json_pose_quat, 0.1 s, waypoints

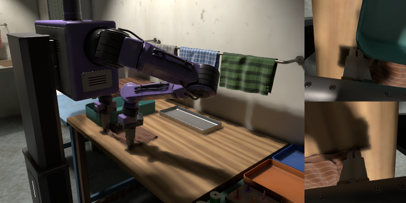R 209 -92 23, -7 0 -100, -100 1 7, 2. L 209 122 23, -7 0 -100, 100 -1 -7, 2. Base. Camera -330 -939 536, 58 75 -32, 79 -62 -1
{"right": {"position": [0.209, -0.092, 0.023], "rotation": [0.028, 0.704, -0.709, -0.025], "gripper": 0.002}, "left": {"position": [0.209, 0.122, 0.023], "rotation": [0.024, -0.711, -0.703, 0.025], "gripper": 0.002}, "base": [0.000, 0.000, 0.000]}

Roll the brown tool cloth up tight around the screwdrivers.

{"right": {"position": [0.223, -0.092, 0.043], "rotation": [0.084, 0.700, -0.705, -0.082], "gripper": 0.004}, "left": {"position": [0.223, 0.122, 0.044], "rotation": [0.083, -0.706, -0.698, 0.084], "gripper": 0.004}}
